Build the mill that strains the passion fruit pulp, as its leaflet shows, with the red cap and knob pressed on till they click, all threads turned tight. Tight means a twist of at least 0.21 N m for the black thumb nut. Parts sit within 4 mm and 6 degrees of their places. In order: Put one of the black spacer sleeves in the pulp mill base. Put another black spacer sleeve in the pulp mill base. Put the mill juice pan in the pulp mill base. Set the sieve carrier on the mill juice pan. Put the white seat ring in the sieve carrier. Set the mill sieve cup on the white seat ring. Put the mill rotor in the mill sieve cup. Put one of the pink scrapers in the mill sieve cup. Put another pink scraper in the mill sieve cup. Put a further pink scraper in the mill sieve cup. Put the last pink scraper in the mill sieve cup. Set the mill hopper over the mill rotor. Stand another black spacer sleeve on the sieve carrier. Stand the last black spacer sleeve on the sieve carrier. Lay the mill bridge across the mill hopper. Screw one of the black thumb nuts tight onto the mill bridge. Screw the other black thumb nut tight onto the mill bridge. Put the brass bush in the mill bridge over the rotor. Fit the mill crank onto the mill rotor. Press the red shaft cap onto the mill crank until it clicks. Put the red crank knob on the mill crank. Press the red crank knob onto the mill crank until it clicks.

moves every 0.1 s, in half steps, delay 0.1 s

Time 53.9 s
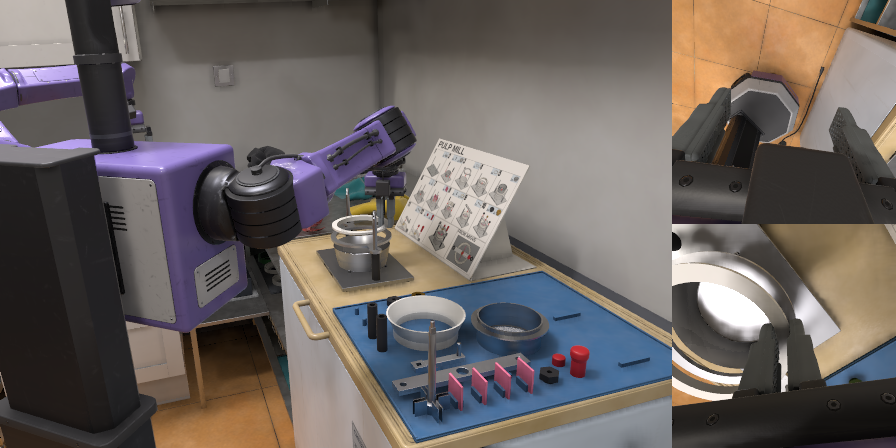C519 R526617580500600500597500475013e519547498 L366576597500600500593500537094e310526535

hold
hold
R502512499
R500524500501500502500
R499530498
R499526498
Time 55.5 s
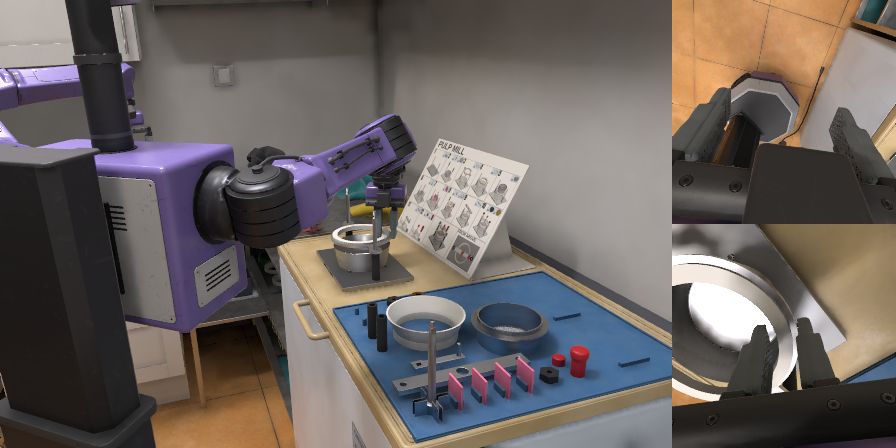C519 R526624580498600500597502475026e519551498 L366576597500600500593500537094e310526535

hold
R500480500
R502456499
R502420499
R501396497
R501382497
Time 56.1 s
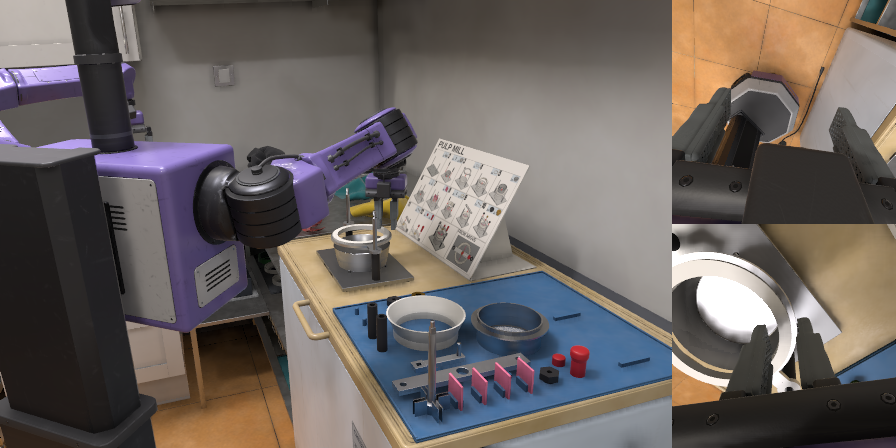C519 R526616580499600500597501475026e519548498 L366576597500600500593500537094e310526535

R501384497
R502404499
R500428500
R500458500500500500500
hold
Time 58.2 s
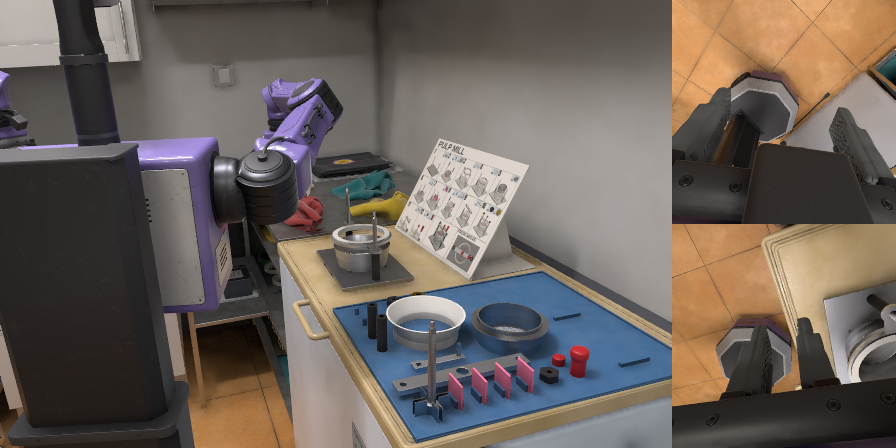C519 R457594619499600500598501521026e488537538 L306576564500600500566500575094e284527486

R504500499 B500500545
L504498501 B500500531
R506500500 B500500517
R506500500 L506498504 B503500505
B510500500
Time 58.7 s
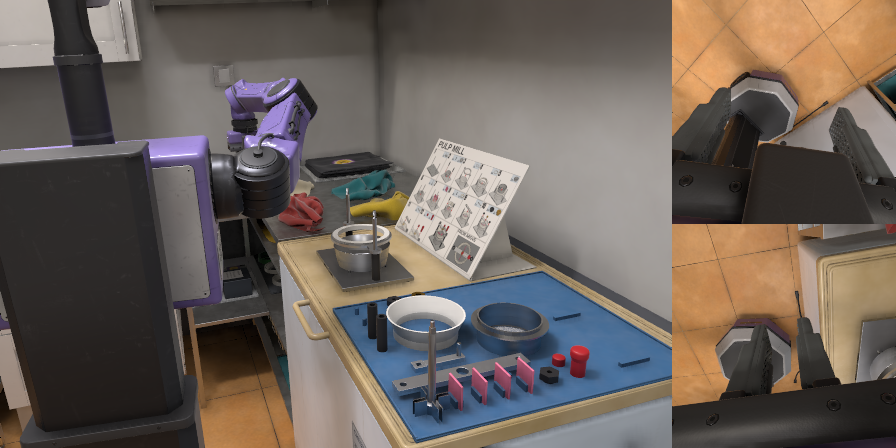C519 R436594624499600500595501533026e475537549 L293576550500600500557500582094e281526468

B521500499
B533500499
B543500499
B552500499
R501502504 B559500499
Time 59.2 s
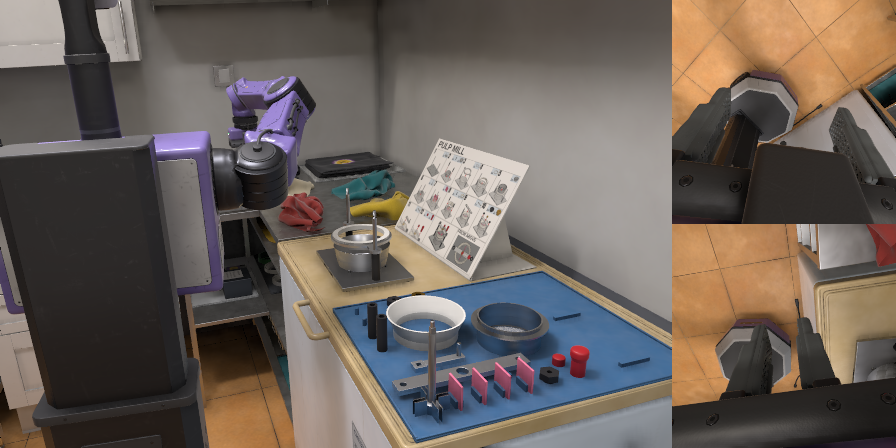C519 R434594639499600500595501532026e473537561 L291576566500600500557500582094e279526481

B564500499
B568500499
B569500500
B568500500
B565500499
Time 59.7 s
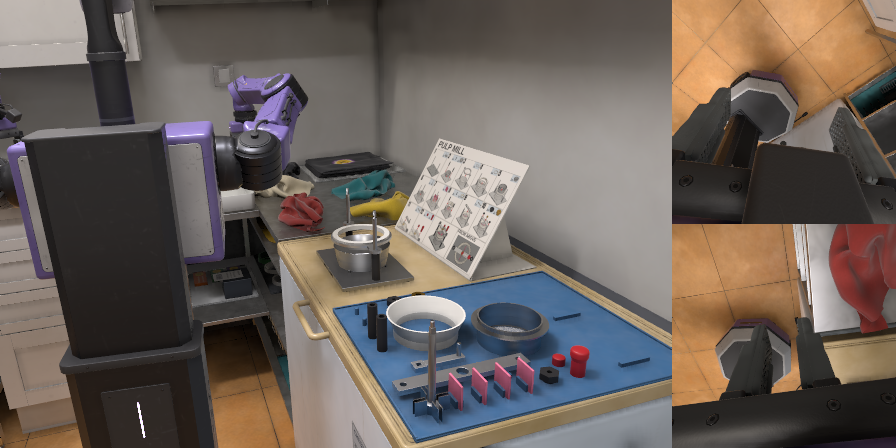C519 R428594673499600500595501532026e467537594 L285576601500600500557500582094e273526514

B560500499
B553500499
B545500500
B536500500
B525500500
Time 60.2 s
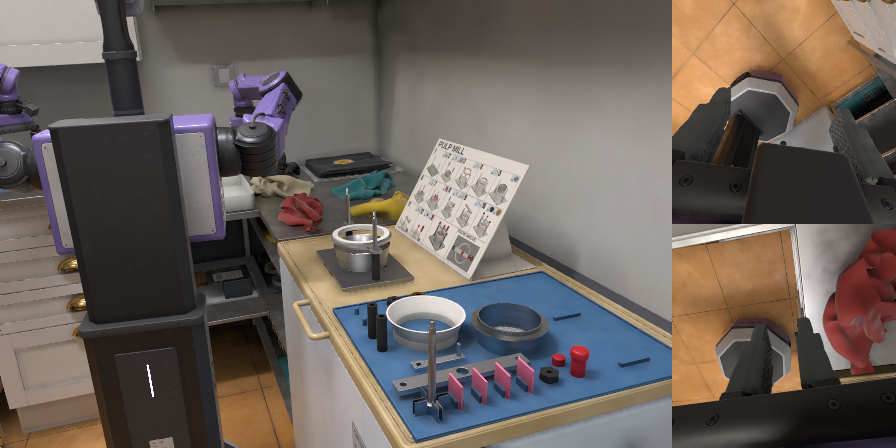C519 R424594701499600500595501532026e462537623 L280576629500600500557500582094e268526544

L500498494 B513500500
B503500498
B499500493
B499500485
B500500477
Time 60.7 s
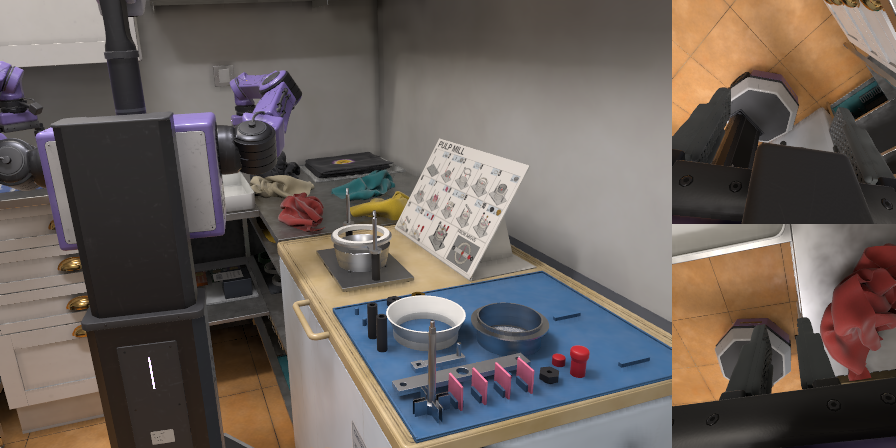C519 R425594704499600500595501531026e462537630 L281576634500600500558500581094e267526551

L502502506 B500500469
R503502501 L504500505 B500500462
R504500499 B500500455
R503498497 B500500449
R504500499 B500500443
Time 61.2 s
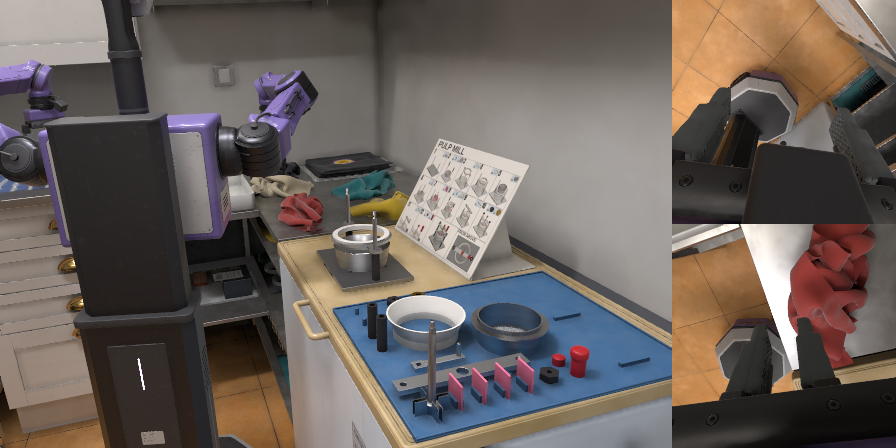C519 R448594699499600500598501518026e473537621 L295576649500600500568500573094e270526566

B500500438
L503500501 B500500433
L502500499500502500500 B500500428
B500500423
R501500497 L502500499 B500500420
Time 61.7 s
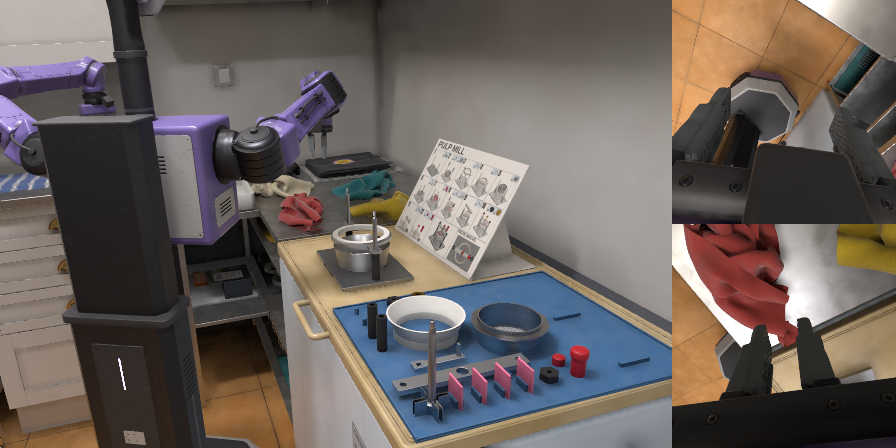C519 R486594681499600500600501494026e491537600 L326576669500600500584500554094e281526594

B500500417
B500500415
R502498499 B500500414
B500500413
B500500413
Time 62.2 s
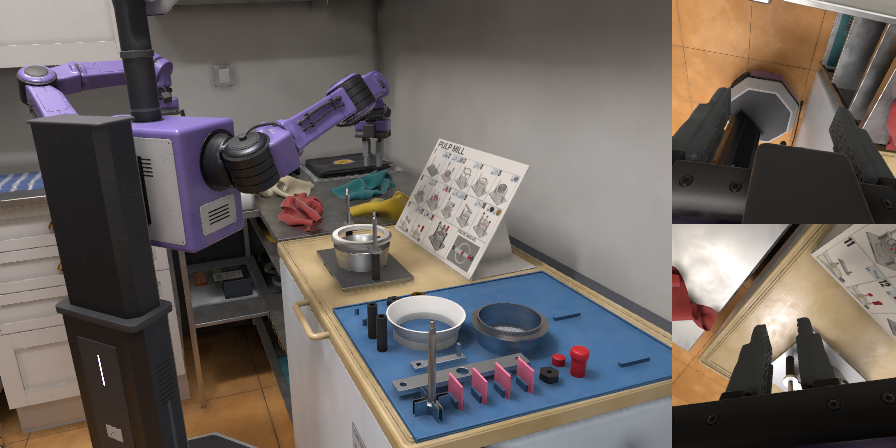C519 R526594646499600501593501464026e506537568 L370576683500600500597500526094e304526625

R499500498 B500500413
B500500415
B500500416
B500500419
B500500422
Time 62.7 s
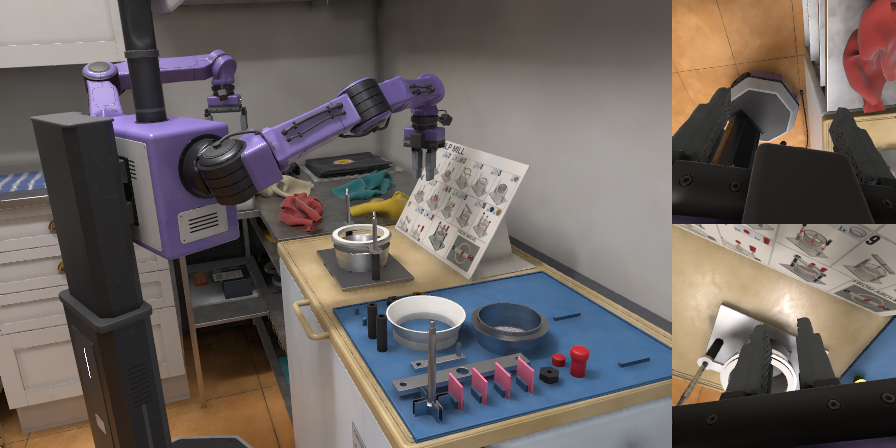C519 R555594600499600501578501437026e511537531 L417576683500600500600500495094e337526648

B500500427
B500500431
B500500436
R499500503 B500500441
L498498501 B500500448
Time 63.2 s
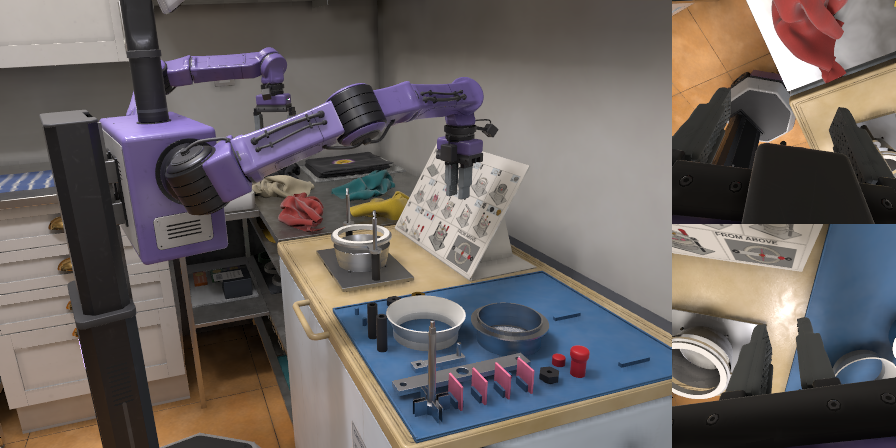C519 R566594557499600501559502419026e506537500 L454576672500600500595500470094e369526659

B500500454
L496500501 B500500461
R499498503 B500500468
B500500475
B500500482
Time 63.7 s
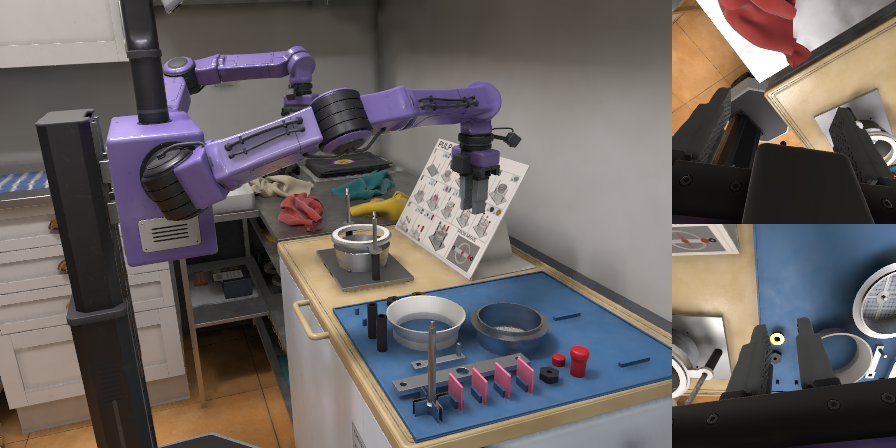C519 R567594530500600502546502411026e499537481 L475576661500600500589500455094e391526662

R499500503 L497500503500498500500 B500500490
hold
hold
hold
hold
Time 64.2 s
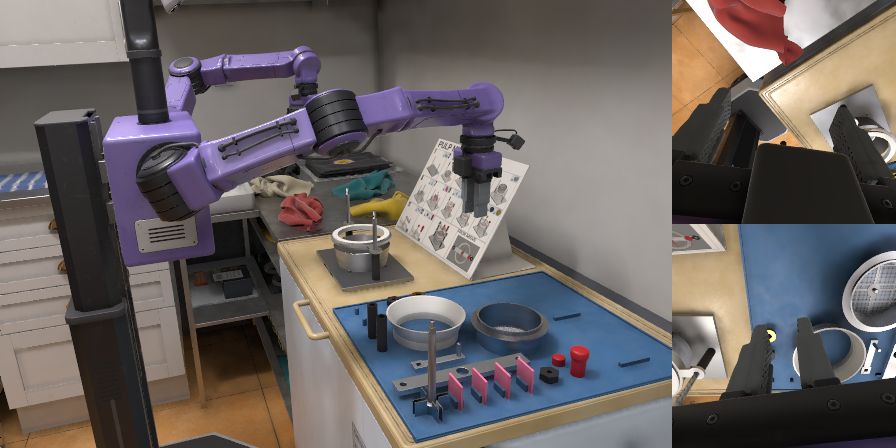C519 R567594527500600501544501410026e498537480 L477576660500600500589500454094e393526662

hold
R503510478500502500500
R506522456500506500500
R510542425500512500500
R514560404500514500500
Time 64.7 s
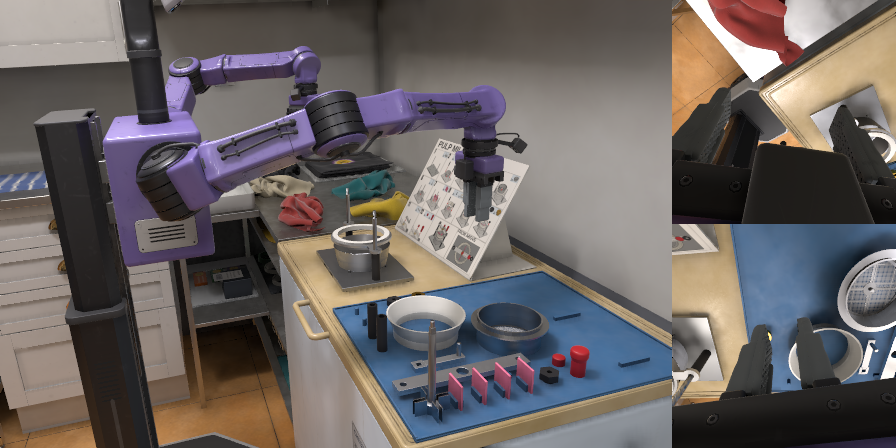C519 R568596524500600501543501410026e498537477 L476576660500600500589500454094e393526662

R514578394498516501500
R514592398498516501500
R511604414498518501500
R509608433497516499500
R506598456497514499500
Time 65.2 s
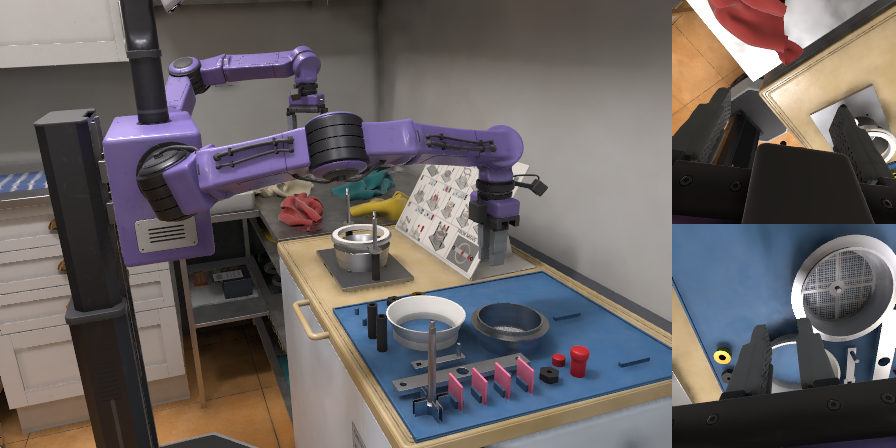C519 R571614504499600501532501405026e498544465 L476576660500600500589500454094e393526662

R504578475499510498500
R501546489
hold
hold
R500500500
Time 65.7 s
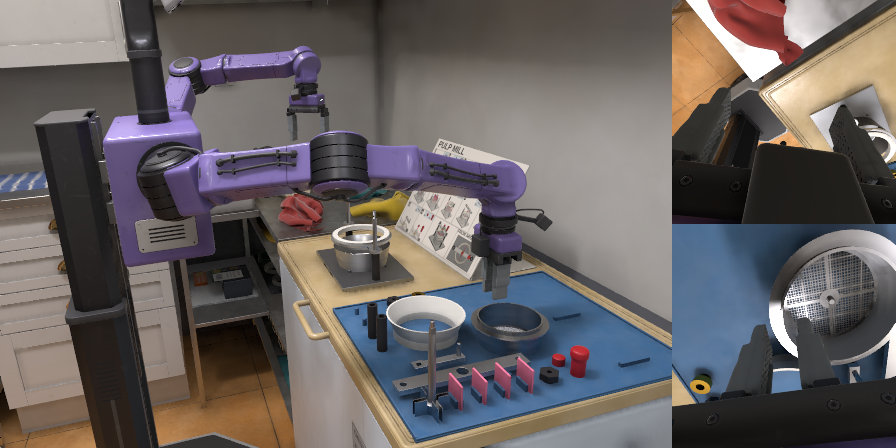C519 R571626499500600500526500404026e499550462 L477576660500600500589500454094e393526662

hold
hold
R500516500500500500492
R500530500
R500540500
R503538501501502502500
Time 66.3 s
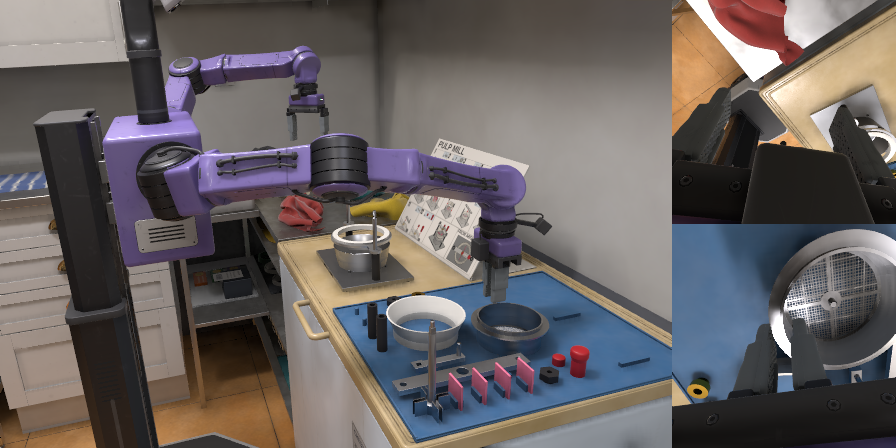C519 R571629499500600500526500404018e499552463 L476576660500600500589500454094e393526662

R503524501
hold
R500502500
hold
hold
hold
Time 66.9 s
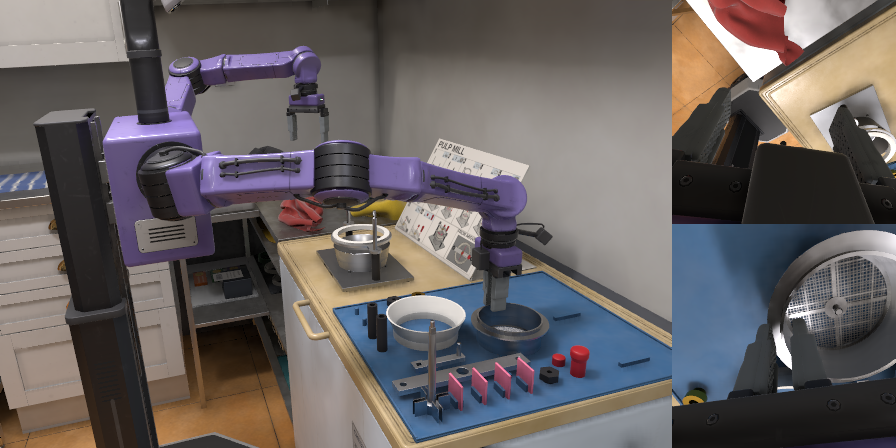C519 R572633499499600500525500403018e500554464 L476576660500600500589500454094e393526662

R500500500500500500482
hold
hold
hold
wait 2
R499480503500502500500
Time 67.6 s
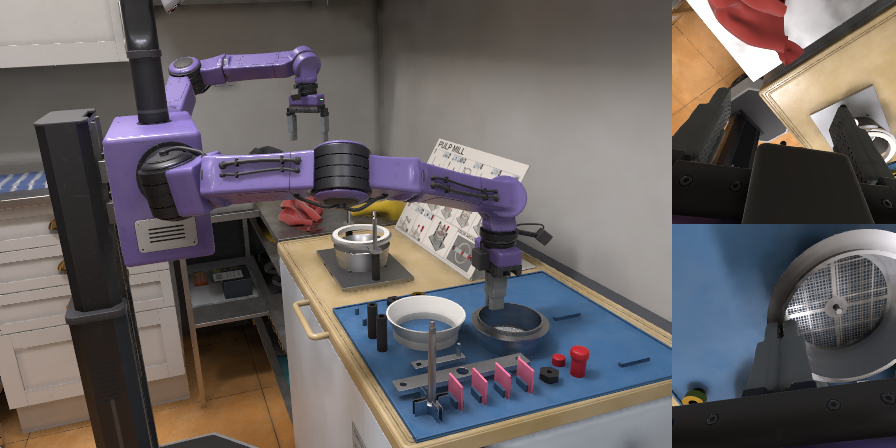C519 R572633499499600500525500403004e500554464 L476576660500600500589500454094e393526662

R498456505500506500500
R489424518499514498500
R481402536497524499500
R469392557498532501500
R462392572498536501500
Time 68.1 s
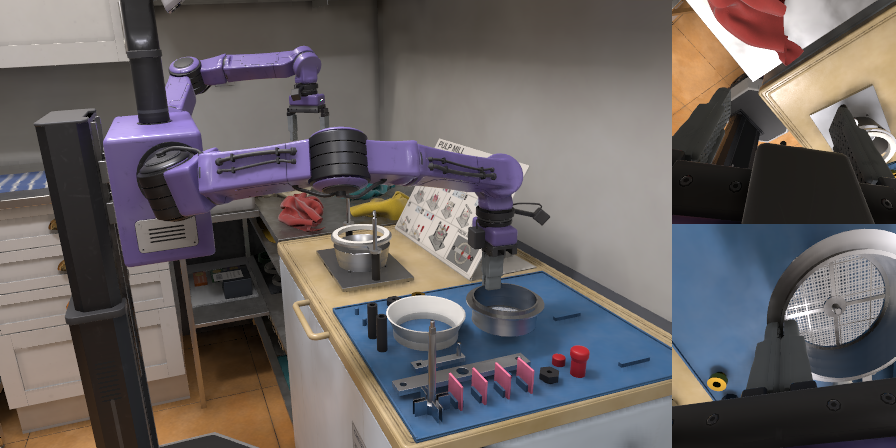C519 R570621503500600500516500401004e498549463 L477576660500600500589500454094e393526662

R455400583498536501500
R451408591498536501500
R448414596500536500500
R445418599500536500500
R444424602498536501500
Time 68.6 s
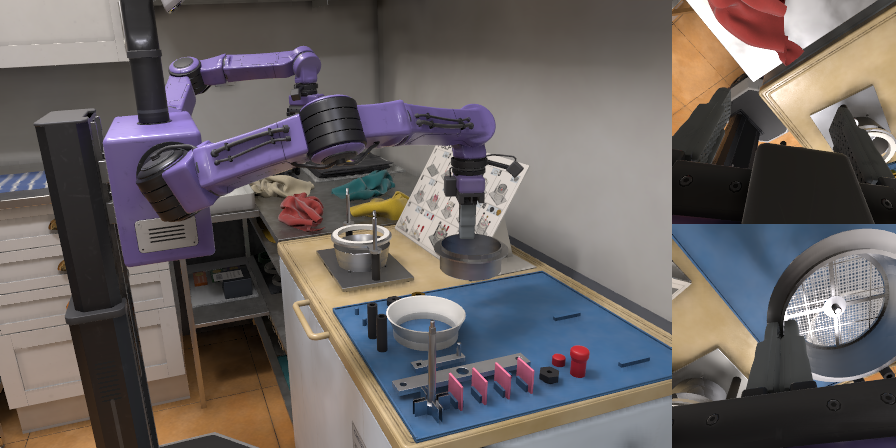C519 R560602521500600500490500401004e497538466 L477576660500600500589500454094e393526662

R445428604498536501500
R442434607498536501500
R442438609500536500500
R439444612500536500500
R439450612500536500500
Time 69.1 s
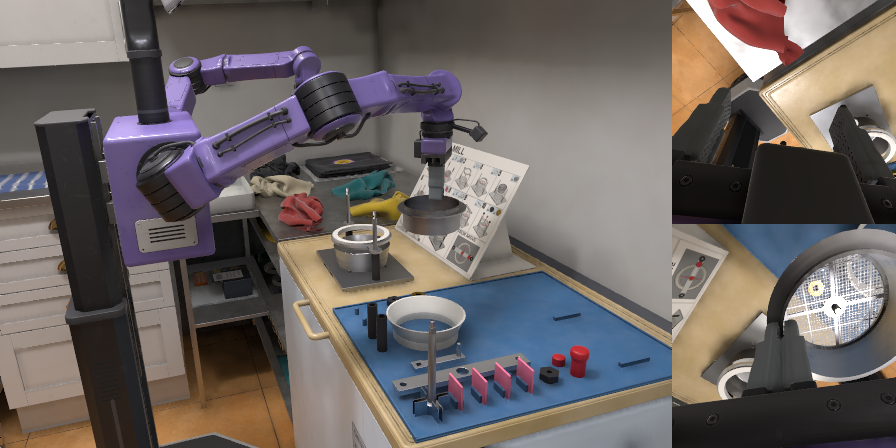C519 R548587543500600499464499407004e495530477 L477576660500600500589500454094e393526662

R438458614500536500500
R437466617500536500500
R435478620498536501500
R437492619498536501500
R439512616500536500500
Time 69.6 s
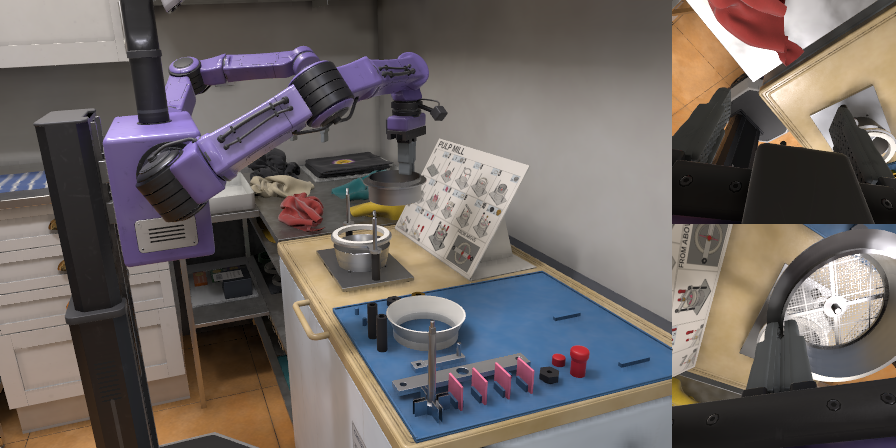C519 R535580567499600499440499420004e492527494 L477576660500600500589500454094e393526662

R441534611500534500500
R447560597501534502500
R455584579501534502500
R470602555500534500500
R481608536500532500500
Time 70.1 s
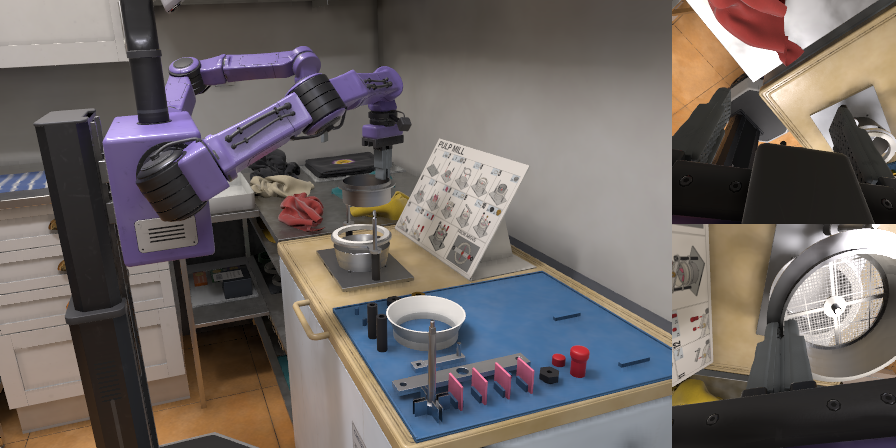C519 R524590588498600499422498438004e489533512 L476576660500600500589500454094e393526662

R491594518500524500500
R496572506500514500500
R498542501500506500500
R499520498
hold
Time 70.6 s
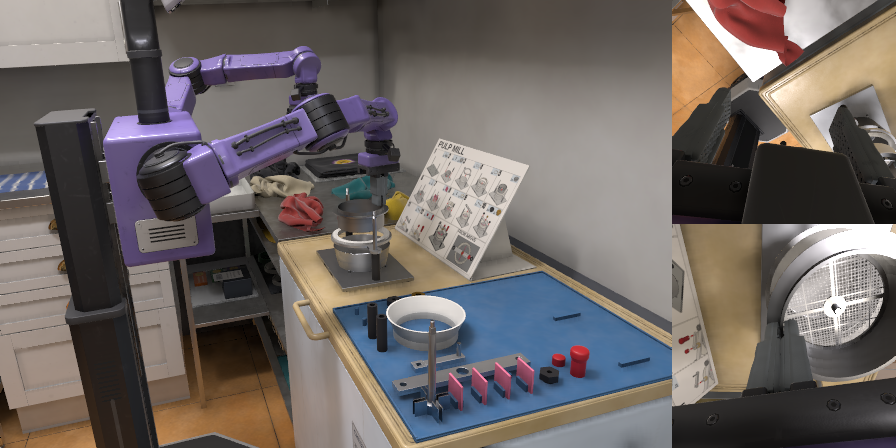C519 R522607592498600499414498449004e490542515 L477576660500600500589500454094e393526662

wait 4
R499498498
hold
hold
R499498498
hold
hold
R499508498501502502500
R499520498
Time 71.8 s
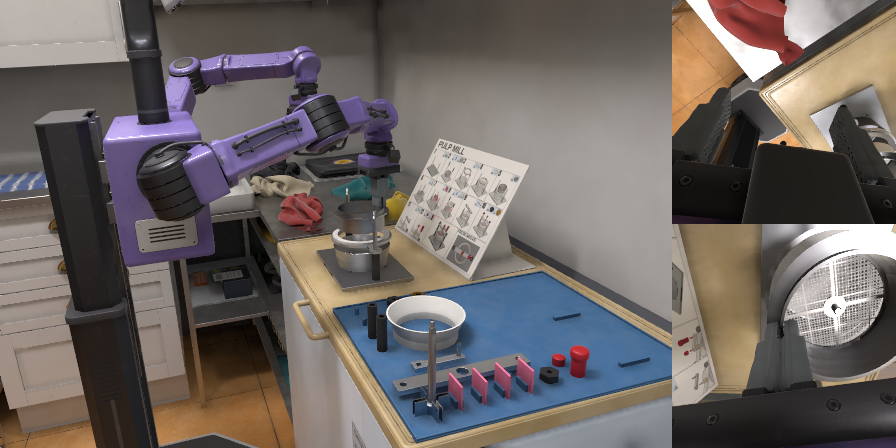C519 R522607591498600499414498449004e490542515 L477576660500600500589500454094e393526662

R497526499
R497524499
R498526501
R500530500
R500542500
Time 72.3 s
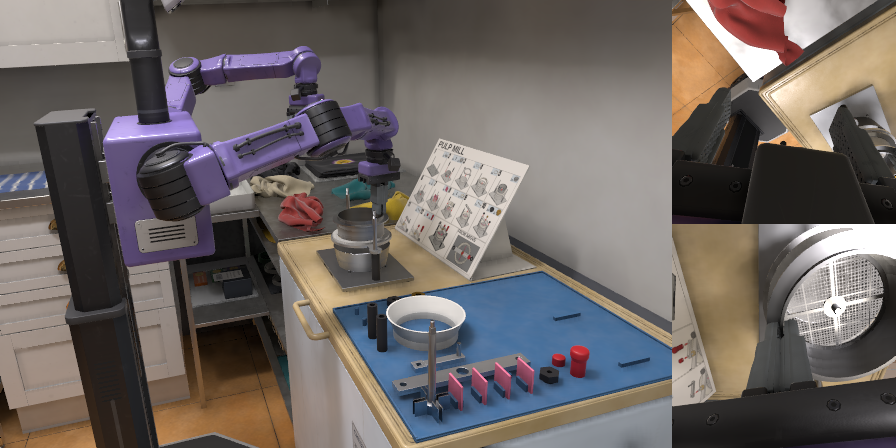C519 R522612591498600500414498450004e491545515 L477576660500600500589500454094e393526662

R499550498
R499546498
R499534498
R498518501
hold
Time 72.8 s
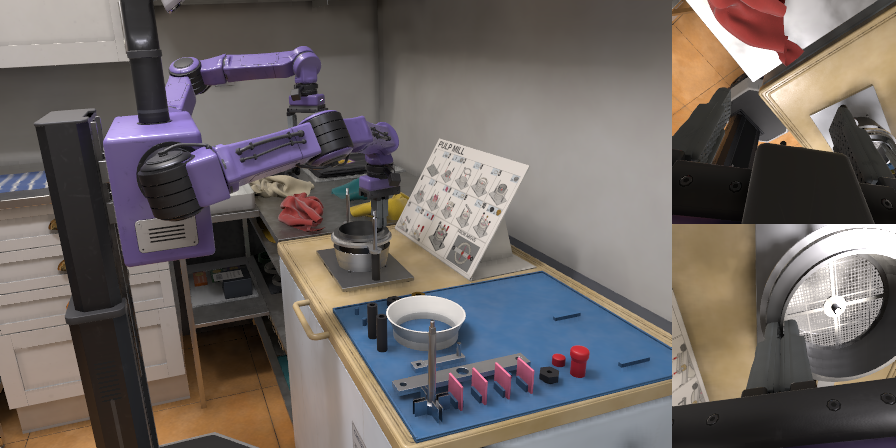C519 R522621591498600500414498450004e492549515 L477576660500600500589500454094e393526662

hold
hold
R499500498
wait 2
R500502500500500500512
hold
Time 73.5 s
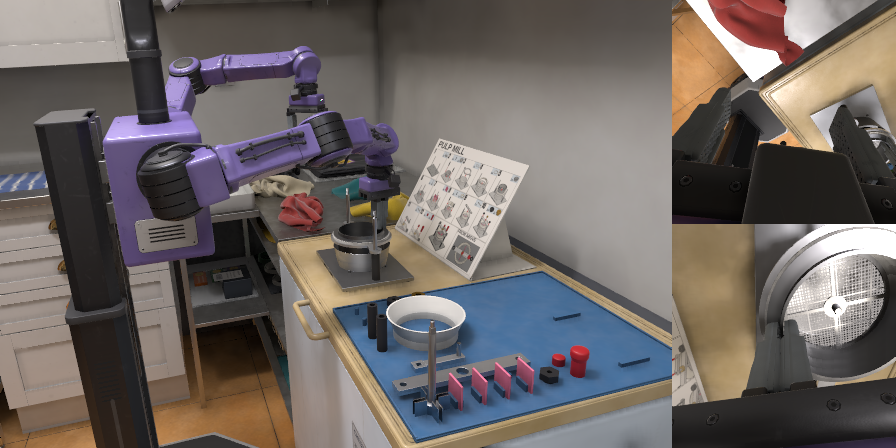C519 R522622591498600500414498450007e492550515 L476576660500600500589500454094e393526662

hold
hold
hold
hold
R500478500500500500514
R501454497e495468498
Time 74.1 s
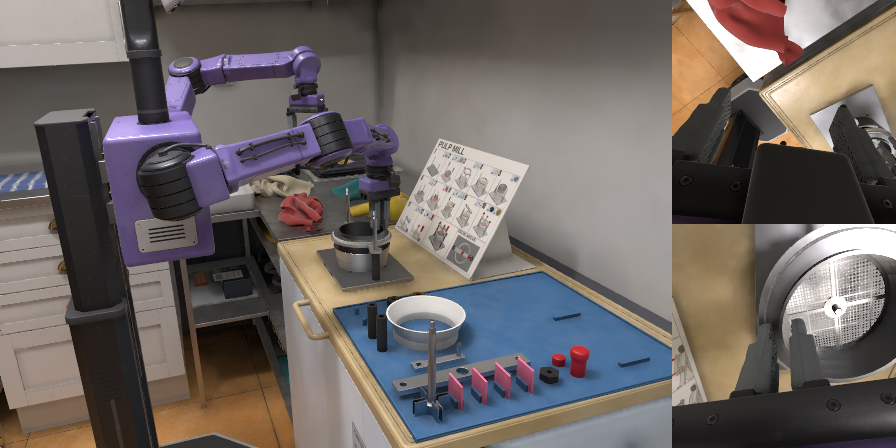C519 R522622591498600500414498450016e492550515 L476576660500600500589500454094e393526662

R502422487497508499500
R502404470495516498500
R503400442492524496500
R506408413492528496500
R508422389492530496500
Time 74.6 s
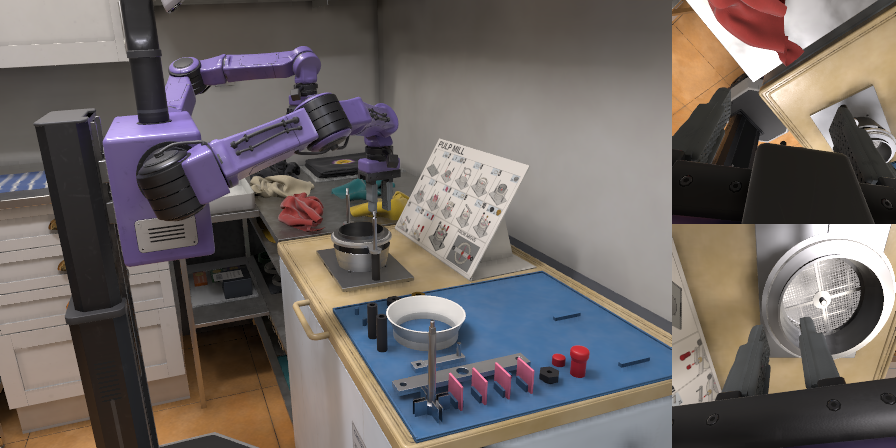C519 R522607587499600498410498456030e491540512 L476576660500600500589500454094e393526662

R508436375493532498500
R506450365491532499500
R507462360489532499500
R508470358489532499500
R507476356489532499500
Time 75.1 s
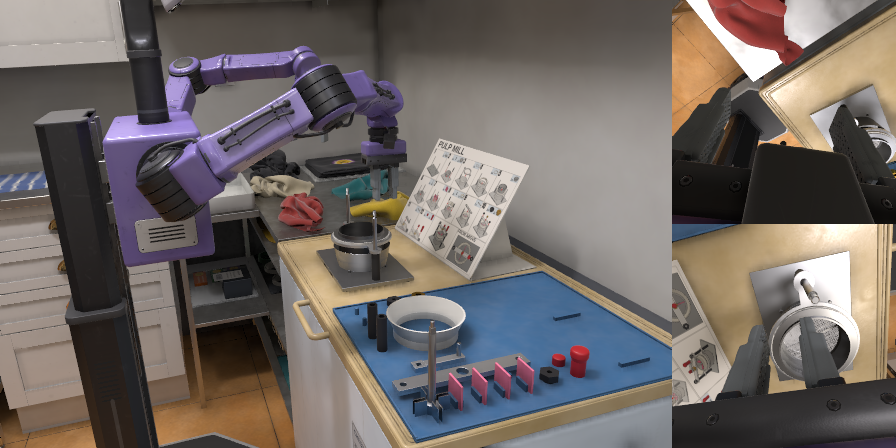C519 R524593559500600492402499479030e493526484 L476576660500600500589500454094e393526662

R507482354489532499500
R505488354489532499500
R505492354490530501500
R506494356490530501500
R507496354490532501500
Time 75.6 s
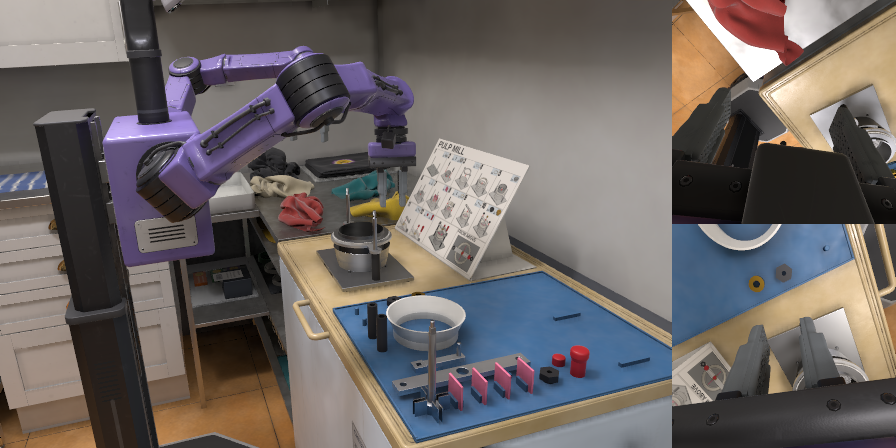C519 R526590533499599487400499499030e489523466 L476576660500600500589500454094e393526662

R507500354490532501500
R505502354490532501500
R505504354490532501500
R506506356489532504500
R505508354489532504500
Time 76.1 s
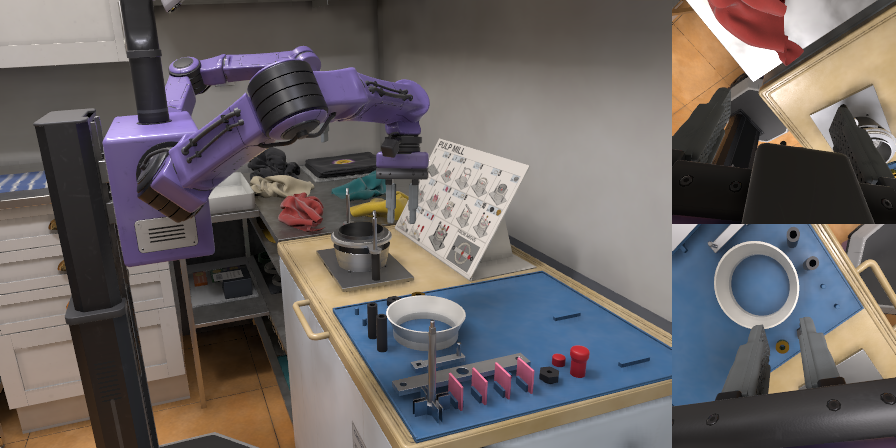C519 R528590503495598482402499522030e481524445 L476576660500600500589500454094e393526662

R506510356489530504500
R506512356491530503500
R504514357491532503500
R504516357489532504500
R504520357489532504500
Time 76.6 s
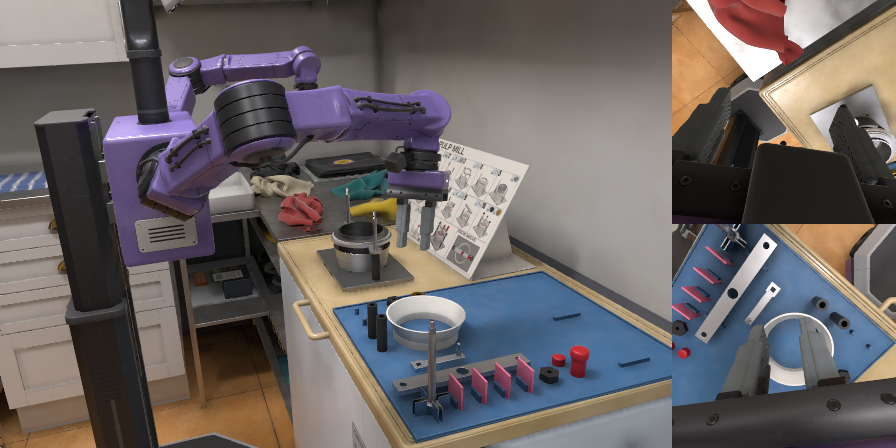C519 R529592473488597478410499543030e472529431 L476576660500600500589500454094e393526662

R504522359489530506500e467520467
R504526363491530505500
R504528372491528505500
R503528398491524505500
R502526427493516504500
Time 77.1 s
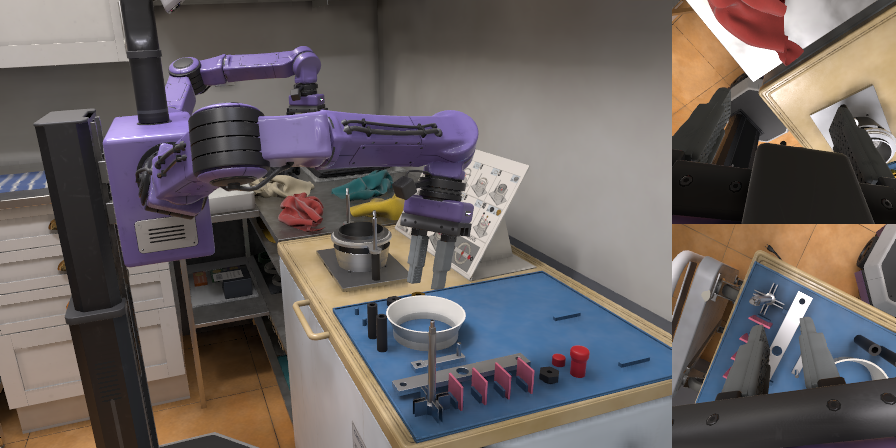C519 R530596445480595476421499562030e465535423 L476576660500600500589500454094e393526662

R501518460494510502500
R500510481
hold
hold
R499500498500500500500
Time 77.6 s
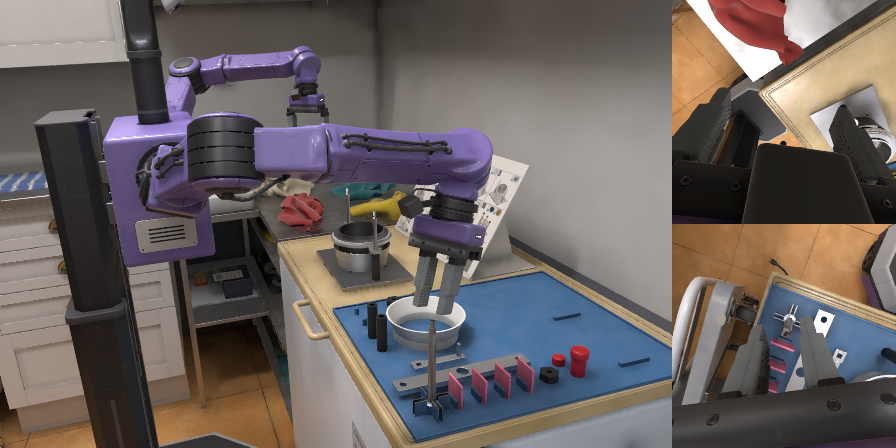C519 R530600435477594475427500568030e465537422 L476576660500600500589500454094e393526662

hold
R500510500
R500530500
R500552500
R500568500
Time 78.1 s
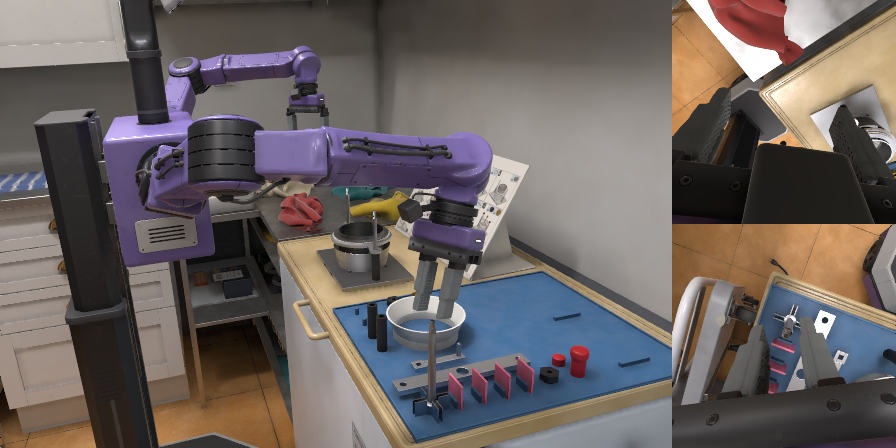C519 R530602435476594475427500568030e465537422 L476576660500600500589500454094e393526662

R500570500
R500564500
R500548500
R500528500
hold
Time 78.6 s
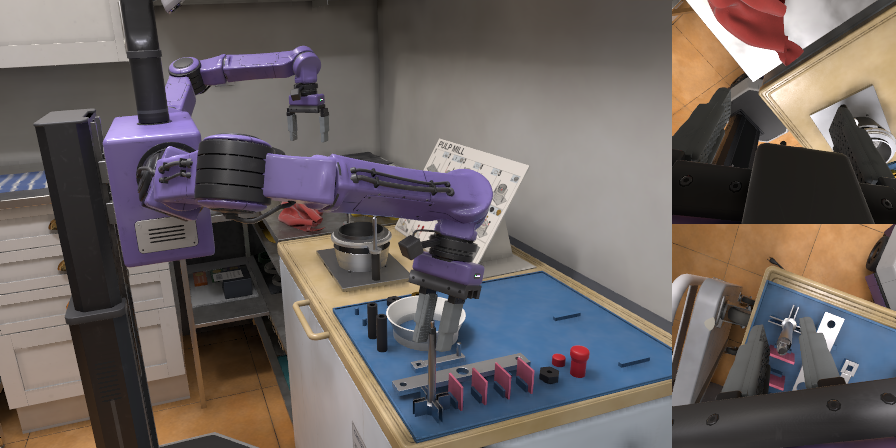C519 R530615435476594475427500568030e467543421 L477576660500600500589500454094e393526662

hold
hold
R500500500500498500470
hold
hold
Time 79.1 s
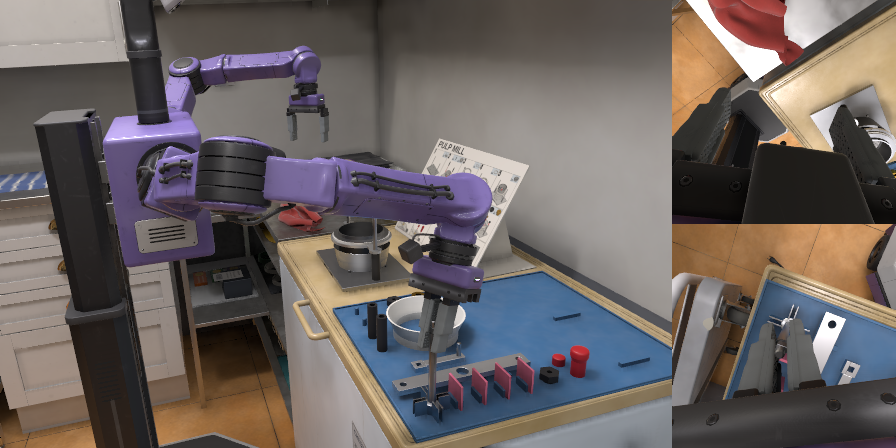C519 R530616435477594475426500568012e467543421 L476576660500600500589500454094e393526662

hold
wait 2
R500478500
R501456502
R499428515499492498500
R495414534500484500500
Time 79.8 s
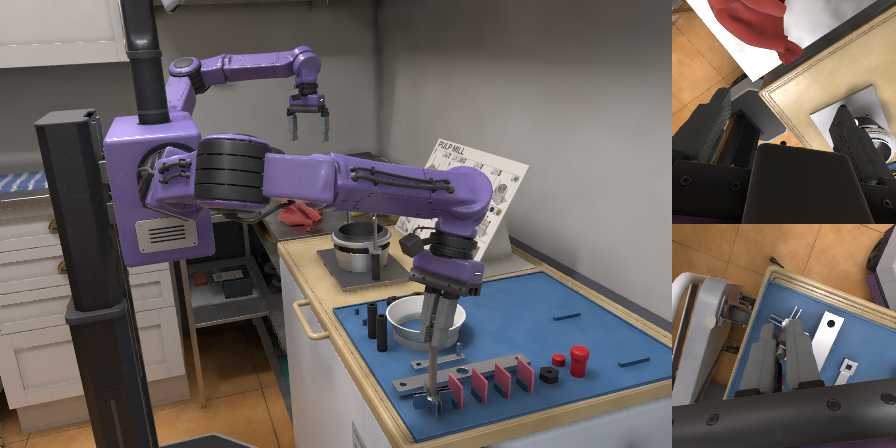C519 R530612435477594475426500567012e466543421 L477576660500600500589500454094e393526662

R491408560500474500500
R489410584500470500500
R486416602500466500500
R486424613500464500500
R484432620500464500500
